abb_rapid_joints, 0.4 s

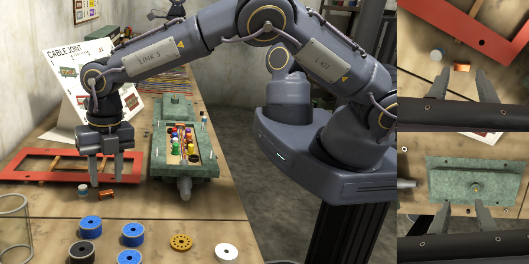R joints 59 14 40 96 -30 68 -10, 391 -436 217, 0 0 -100, 0 -100 0, 38. L joints -7 65 5 59 -27 62 -50, 618 101 52, -1 0 -100, -96 -28 1, 41. Torso joints 585. Base. Camera 601 729 427, -25 -89 -38, -97 24 9
T_ROB_R: MoveAbsJ [59.3,14.5,39.8,96.2,-30.4,67.7,-10.5], vmax, fine, tool0;
T_ROB_R: g_MoveTo 37.9;
T_ROB_L: MoveAbsJ [-7.2,65.2,5.0,59.1,-27.5,62.2,-49.8], vmax, fine, tool0;
T_ROB_L: g_MoveTo 40.8;
Set_torso [585.3];
Set_base [0.0,0.0,0.0];

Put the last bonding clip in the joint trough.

T_ROB_R: MoveAbsJ [59.2,14.4,39.8,96.2,-30.4,67.7,-10.4], vmax, fine, tool0;
T_ROB_L: MoveAbsJ [-6.9,65.5,5.0,59.1,-27.5,61.8,-50.0], vmax, fine, tool0;
Set_base [0.0,0.1,0.0];
